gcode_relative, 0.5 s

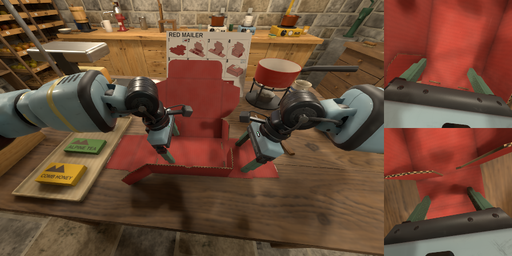R 455 -167 17, 2 34 -94, 100 -6 0, 89. L 488 64 26, 6 -23 -97, -100 6 -8, 100. Base. Head 0 46. Camera 223 0 389, 69 0 -72, 0 -100 0

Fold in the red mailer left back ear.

T1 G91 G1 X0.0 Y0.0 Z0.0 A0.0 B0.0 C0.0 S89.9
T2 G91 G1 X-19.9 Y34.7 Z13.7 A0.9 B4.7 C-0.3 S37.1
